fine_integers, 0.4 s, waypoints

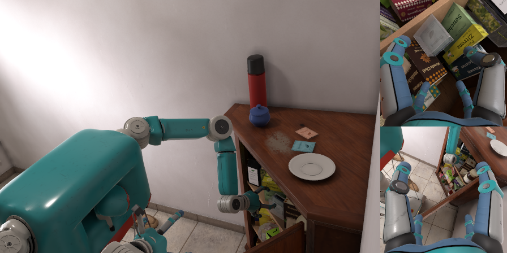R 369 -60 503, -12 81 -57, 91 -13 -38, 126, tips 0 -73 123, 72 0 123, 0 72 123, -72 0 123. L 429 505 141, 37 78 -50, -91 41 -3, 85, tips 0 51 123, 73 0 121, 0 -48 124, -43 0 124. Camera 792 -509 1153, -47 73 -50, 87 46 -16
36914,-6046,50340,-18180,-12903,-5269,12610,0,-7254,12323,7236,0,12329,0,7236,12329,-7236,0,12329,42868,50491,14077,-11868,18054,6492,8503,0,5090,12320,7250,0,12089,0,-4753,12367,-4320,0,12351

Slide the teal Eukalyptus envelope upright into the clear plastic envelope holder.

36867,-6080,50360,-18177,-12909,-5286,12610,0,-7253,12323,7235,0,12329,0,7235,12329,-7235,0,12329,39567,43266,25663,-16007,17991,3723,11095,0,6214,12298,6247,0,12312,0,-6202,12300,-6249,0,12282
